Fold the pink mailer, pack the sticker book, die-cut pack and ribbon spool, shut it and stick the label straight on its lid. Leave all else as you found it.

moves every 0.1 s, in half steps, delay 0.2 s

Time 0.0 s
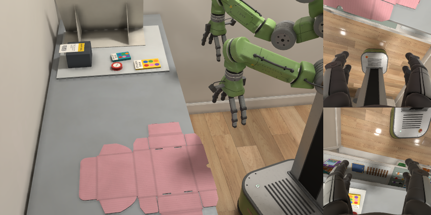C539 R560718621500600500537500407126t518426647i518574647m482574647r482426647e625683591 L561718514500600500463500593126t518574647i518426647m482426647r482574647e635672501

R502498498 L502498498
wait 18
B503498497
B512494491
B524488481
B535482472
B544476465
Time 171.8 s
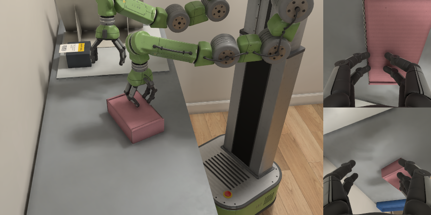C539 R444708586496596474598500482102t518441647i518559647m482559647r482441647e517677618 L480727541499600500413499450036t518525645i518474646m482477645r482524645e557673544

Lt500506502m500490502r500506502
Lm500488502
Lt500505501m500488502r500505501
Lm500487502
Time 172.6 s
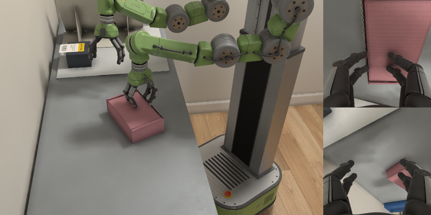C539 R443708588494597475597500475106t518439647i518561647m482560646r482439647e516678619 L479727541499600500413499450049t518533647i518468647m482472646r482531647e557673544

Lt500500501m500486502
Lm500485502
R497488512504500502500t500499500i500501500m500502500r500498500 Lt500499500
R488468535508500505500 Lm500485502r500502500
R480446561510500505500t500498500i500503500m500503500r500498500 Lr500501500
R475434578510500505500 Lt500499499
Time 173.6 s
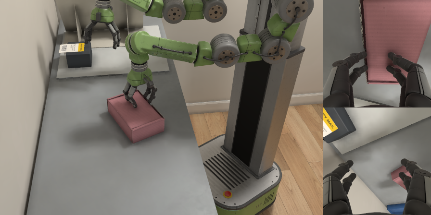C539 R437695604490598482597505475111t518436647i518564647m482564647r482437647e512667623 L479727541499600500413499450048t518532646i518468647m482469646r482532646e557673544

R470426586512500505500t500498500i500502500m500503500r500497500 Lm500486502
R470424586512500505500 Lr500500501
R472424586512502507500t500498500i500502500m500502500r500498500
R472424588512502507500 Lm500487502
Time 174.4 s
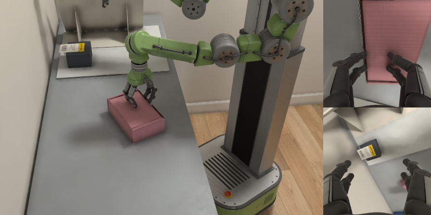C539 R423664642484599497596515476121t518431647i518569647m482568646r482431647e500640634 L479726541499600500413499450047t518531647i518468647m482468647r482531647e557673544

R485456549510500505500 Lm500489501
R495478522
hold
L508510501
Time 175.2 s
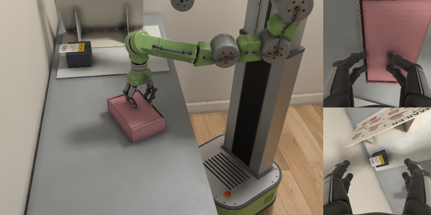C539 R417651658480598505595520478126t518429647i518571647m482571646r482429647e494630640 L479726541499600500413499450047t518531647i518468647m482468647r482531647e557673544

R484558475492550495500t500499500i500501500m500501500 L508478501t500487497i500518495m500517496r500483496
R474586462490564493500 L502458494t500478493i500531489m500532489r500469489
R467604456491566491500 L499448484t500478492i500530488m500532487r500469487
R465614454493566491500 L494456466500500502500t500505503i500492504m500494504r500508504e491464487
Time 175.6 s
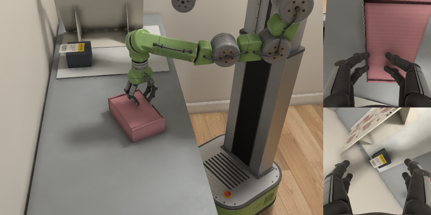C539 R414660654484599506588517455126t518428646i518572647m482572646r482428647e491635638 L480724541500600500413500450027t518522645i518480644m482477645r482521645e557672544

R467612454492564493500t500499500i500501500r500499500 L493470449t500511506i500483509m500486508r500515508
R469610454490564495500 L494482441i500483508
R471610458490566493500m500501500r500499500 L492488439498500502500t500500501i500496502m500497502r500503502
R478614468490566493500 L492492437t500497499i500505499m500505499r500495499
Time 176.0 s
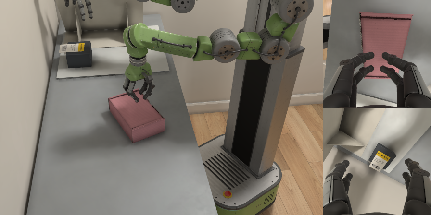C539 R407684645493600505558508419126t518427646i518573647m482573646r482427646e483651634 L478716533499600500413499450021t518520646i518483646m482482646r482518646e556666541

R485610481492562495500t500499500r500499500 L492492437t500498500i500503500m500503500r500498500
R495590492494542498500 L492492439t500497499i500505498m500505498r500495498
R500562496496520500500 L494492439t500490497i500514495m500514495r500486495
R504532500 L494492439498500502500t500497500i500503500m500503500r500497500
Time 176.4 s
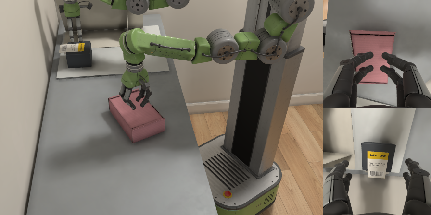C539 R402708639501600501516501401126t518426646i518574647m482574646r482426646e477664632 L476714520498600500413498450019t518518646i518484646m482484646r482517646e553664536

L494492439t500498501i500501502m500501502r500499502
L494492439t500500502i500498503m500498503r500502503
L494492443500500502500t500497501
L496496466t500495498i500509497m500509497r500492497
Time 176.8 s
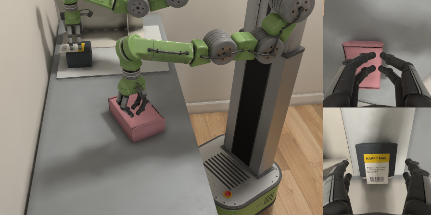C539 R402714639500600500512500401126t518426646i518574647m482574646r482426646e477667632 L474713507498600499413498450009t518513646i518489646m482489646r482512646e550661530

L501498488t500499500i500501500m500501500r500499500
Lm500499500
hold
Li500498501
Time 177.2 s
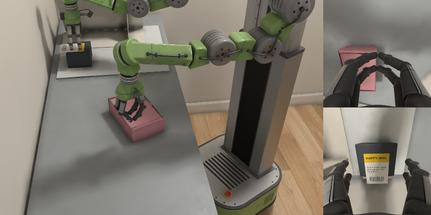C539 R402714639500600500512500401126t518426646i518574647m482574646r482426646e477667633 L473712501497600499413497450001t518510646i518493645m482492646r482508645e548659526

hold
R504496498
R506496498
R506496498
hold
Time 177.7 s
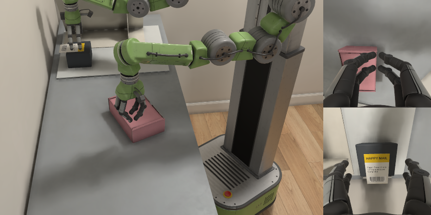C539 R402714639500600500512500401126t518426646i518574647m482574646r482426646e477667633 L473712501497600499413497450005t518511646i518490647m482490646r482510646e548659526

hold
R504512500
R504528500
R506536498
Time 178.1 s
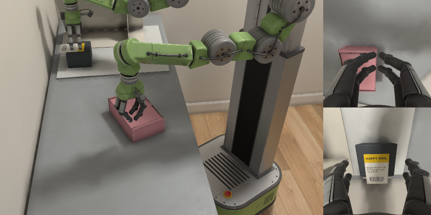C539 R402714639500600500512500401126t518426646i518574647m482574646r482426646e478667632 L473712501497600499413497450005t518511646i518490647m482490646r482510646e548659526

R506536498
R504532498
R504526498t500503500i500498500m500498500r500503500
R504514500t500505501i500494502m500493502r500507502
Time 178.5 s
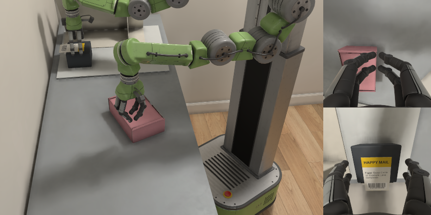C539 R402722638501600500512500401126t518426646i518574647m482574646r482426646e479670632 L473712501497600499413497450005t518511646i518490647m482490646r482510646e548659526

Rt500502500i500498500m500497500r500502500
Rt500503501i500495502m500494502r500505502
Rt500511503i500484504m500484504r500516504
Rt500501500i500500499m500499500r500501500
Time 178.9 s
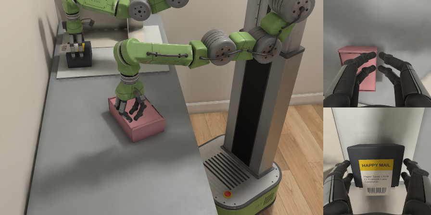C539 R402725639500600500512500401124t518429647i518570648m482569647r482430647e479671632 L473712501497600499413497450005t518511646i518490647m482490646r482510646e548659526

Rt500505501i500493501m500491501r500510502
Rt500511503i500483503m500481503r500519504
R504496498t500517503i500475504m500473503r500527504
Rt500520503i500471504m500469503r500532504
Rt500523503i500466503m500464502r500538503
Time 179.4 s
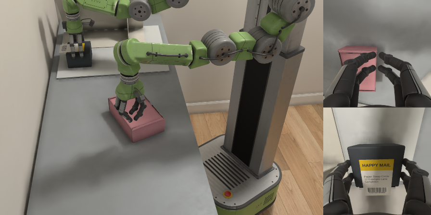C539 R402725639500600500512500401116t518433648i518565648m482565648r482433648e479671632 L473712501497600499413497450005t518511646i518490647m482490646r482510646e548659526

Rt500530503i500455501m500453500r500548501
Rt500531503i500453500m500451499r500550500
Ri500452500
hold
R504490500
R504482500500498502500
R504482500500482502500
R504482500500466502500
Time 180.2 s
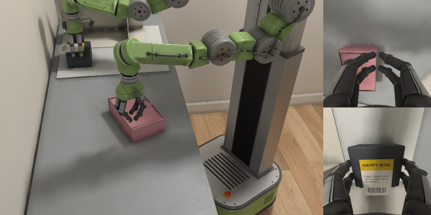C539 R402725638501600500512500401114t518434648i518564649m482564648r482435649e479671632 L473712501497600499413497450005t518511646i518490647m482490646r482510646e548659526

R504482500500454502500
R504482498500452502500
R504482498500452502500
R502482498500452502500
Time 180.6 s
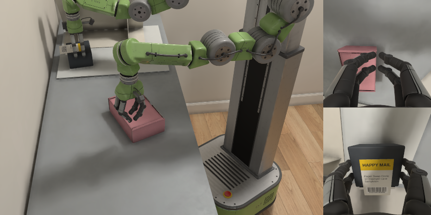C539 R402725639501600500531500405114t518434648i518564649m482564648r482434649e480671632 L473713501497600499413497450005t518511646i518490647m482490646r482510646e548659526

R502482498500452502500
R504482498500452500500
R504482498500452500500
R504482498500452502500
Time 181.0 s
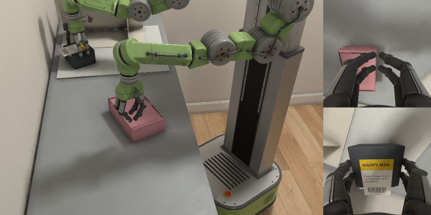C539 R402725639500600500560500420114t518434648i518564649m482564648r482434649e480671632 L473713501497600499413497450005t518511646i518490647m482490646r482510646e548659526

R506482498500454502500
R506482498500454500500
R506482500500454500500
R504482498500454502500
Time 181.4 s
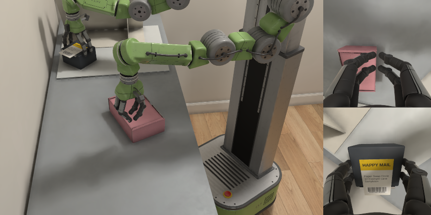C539 R402725638500600500583500445114t518434648i518564649m482563648r482434649e480671632 L472712501497600499413497450005t518511646i518490647m482490646r482510646e548659526

R506482498500454502500
R506482498500454500500
R506482500500454500500
R504484498500458502500i500454500m500453499r500548500
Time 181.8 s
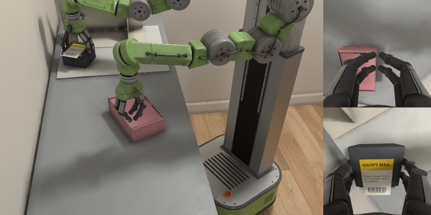C539 R402725638500600500597500475114t518434648i518564649m482563648r482434649e480670632 L472713501497600499413497450005t518511646i518490647m482490646r482510646e548659526

R506490498500474502500t500529503i500457501m500456500r500545501
R506496498t500520503i500468503m500467502r500534503
R506498498500498500500t500507501i500489502m500489502r500511502
Rt500499500i500501500m500501500r500499500
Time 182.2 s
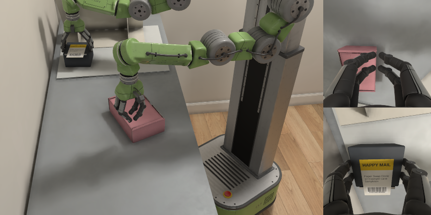C539 R402725639500600500600500502114t518434648i518564649m482564648r482434649e480670632 L473712501497600499413497450005t518511646i518490647m482490646r482510646e548659526

Rt500499500
Rt500499501i500502501m500502501r500499501
R508498501
Rt500499501m500501501
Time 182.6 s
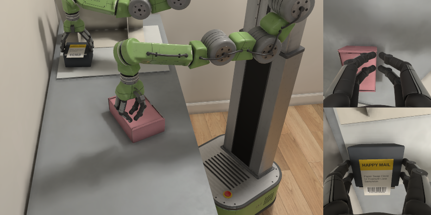C539 R402725638500600500600500503119t518431648i518566649m482566648r482431648e479669632 L473712501497600499413497450005t518511646i518490647m482490646r482510646e548659526

Rt500498500m500502500
R506498500r500502501
R506486500
R504474498r500503501
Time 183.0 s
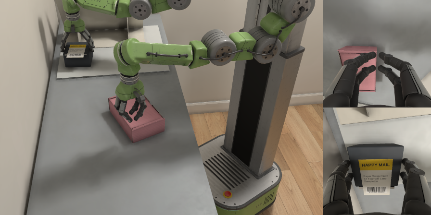C539 R402725638500600500600500503122t518429648i518567650m482568649r482430648e479669632 L473712501497600499413497450005t518511646i518490647m482490646r482510646e548659526

R504478498r500504501
Rr500502501
Rt500498499i500503498m500503499r500497499
Ri500505498m500504499r500495498
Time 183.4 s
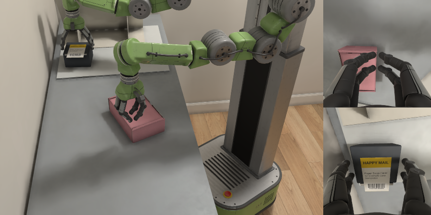C539 R402721638500600500600500503123t518428648i518567650m482569649r482432649e479668632 L473712501497600499413497450005t518511646i518490647m482490646r482510646e548659526

R504492500i500506498m500504499r500495498
R504474500t500499499i500505498m500503498
R504456498500502500500t500502500i500500499m500499499r500500499
R504462494502512502500t500505502i500494502m500494502r500506502
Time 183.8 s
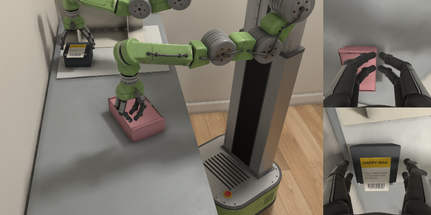C539 R402721639500600500600500503126t518426647i518572648m482572648r482428648e479668632 L473712501497600499413497450005t518511646i518490647m482490646r482510646e548659526

R505482488504524504500t500502499i500499499m500499499r500501499
R505496486506530506500t500502500i500499500m500498500r500501500
R505496486506532506500t500508502i500488503m500487503r500513503
R505496488506532506500t500501499i500500499m500500499r500500499
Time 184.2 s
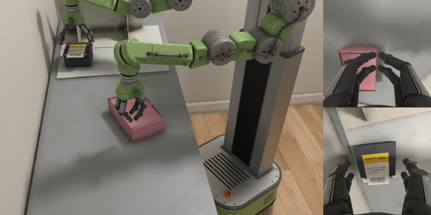C539 R402715637498600502600502492123t518430648i518569648m482569648r482431648e479667631 L473712501497600499413497450005t518511646i518490647m482490646r482510646e548659526

R503496488506530506500t500502499i500499499m500498499r500501499
R505496488508530507500t500500498i500503497r500497497
R505496486508530507500t500503500i500499499m500499499r500501499
R505496486506530506500t500504499i500497499m500497499r500503499
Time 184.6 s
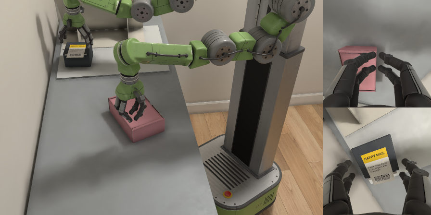C539 R402715635494600507595508469117t518433647i518566648m482565648r482434648e481671629 L473712501497600499413497450005t518511646i518490647m482490646r482510646e548659526

R503496486506532506500t500505500i500496500m500496500r500504500
R503496488506532506500i500496500m500496500r500504500
R503496486506530506500t500505500i500496500m500495500r500505500
R505496486506530506500t500502500i500496500
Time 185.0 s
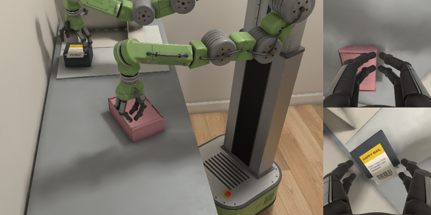C539 R402715632492599514585514449109t518438647i518563647m482562647r482437647e482673626 L473712501497600499413497450005t518511646i518490647m482490646r482510646e548659526

R505494486506530506500t500504500i500496500m500496500r500504500
R505494486506530506500t500507500i500496500m500495500r500505500
R503496488506532506500t500504500i500493500
R503498488506532506500t500507500i500496500m500495500r500505500
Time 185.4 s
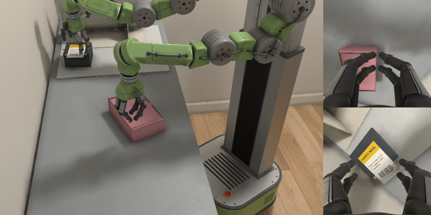C539 R402714630491598519571520432100t518442647i518558647m482557647r482442647e483674623 L473712501497600499413497450005t518511646i518490647m482490646r482510646e548659526

R503496486506530504500t500502500i500495500m500495500r500505500
R503494486506530506500t500507500i500495500m500495500r500505500
R505496486508532507500t500507500i500493500m500495500r500505500
R505496486508532507500i500495500m500495500r500505500
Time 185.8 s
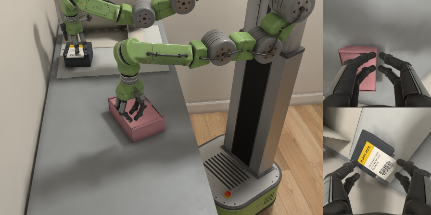C539 R402714627492596525553526419088t518449647i518553647m482551647r482448647e482673620 L473712501497600499413497450005t518511646i518490647m482490646r482510646e548659526

R503494488506530506500t500501500i500495500m500495500r500505500
R503496488506530506500t500504500i500495500m500495500r500505500
R503496488506530506500t500502500i500495500m500495500r500505500
R505496488506530506500t500507500i500495500m500495500r500505500
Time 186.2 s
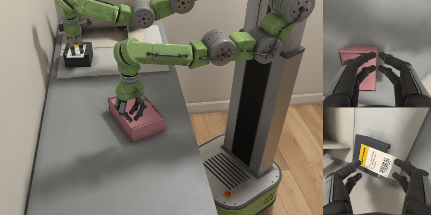C539 R403714625494595531532532411075t518455647i518546647m482546647r482453647e481672616 L473712501497600499413497450005t518511646i518490647m482490646r482510646e548659526

R505496486506530506500t500504500i500495500m500495500r500505500
R503494486506526506500t500504500i500495500m500495500r500505500
R503494486504520504500t500505500i500495500m500495500r500505500
R505496488502512502500t500505500i500495500m500495500r500505500
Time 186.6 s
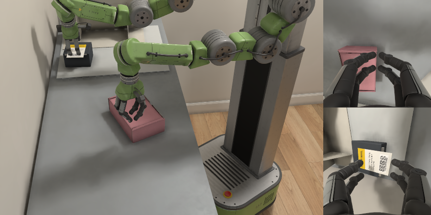C539 R402713622498593536510536407064t518461647i518541647m482540647r482459647e480669614 L473712501497600499413497450005t518511646i518490647m482490646r482510646e548659526

R505496488t500505500i500495500m500495500r500505500
R505496488t500505500i500495500m500495500r500505500
R505494490t500504500i500495500m500495500r500505500
R504494494
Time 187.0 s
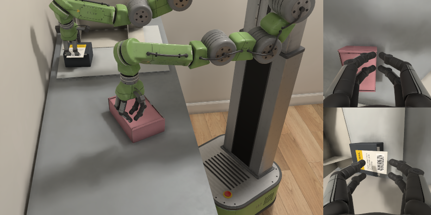C539 R402713620499593538502538407052t518466647i518535647m482535647r482465647e478667612 L473712501497600499413497450005t518511646i518490647m482490646r482510646e548659526

Rt500508498i500488498m500488498r500512498
Rt500501500i500498500m500499500r500502500
Rt500499500m500501500
hold
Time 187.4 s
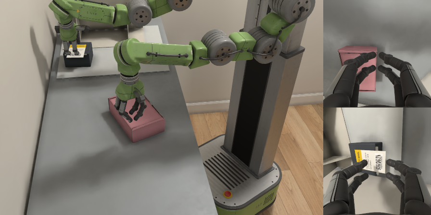C539 R402713619499593538502538407038t518473646i518527646m482527646r482472646e478666611 L473712501497600499413497450005t518511646i518490647m482490646r482510646e548659526

hold
R504526500
R504554502500498500500
R504556504
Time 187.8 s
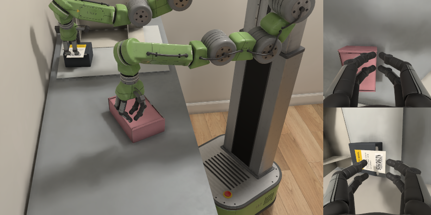C539 R402713619499593538502538407043t518470646i518529647m482530646r482470647e478666611 L473712501497600499413497450005t518511646i518490647m482490646r482510646e548659526

R503536508t500502500i500498500m500498500r500502500
R505518514t500504499i500494499m500494499r500506499
R505504518t500502500i500498500m500498500r500502500
R505496516t500501500i500497500m500498500r500503500
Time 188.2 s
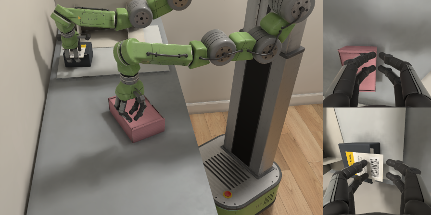C539 R402724620499593538503538407042t518471646i518529647m482529646r482471647e479669612 L473712501497600499413497450005t518511646i518490647m482490646r482510646e548659526

R503492510t500508498i500488497m500488497r500512497
Rt500501500i500498500m500499500r500502500
R504494496t500503501i500496501m500497501r500504501
R504494494t500502502m500499502r500501502
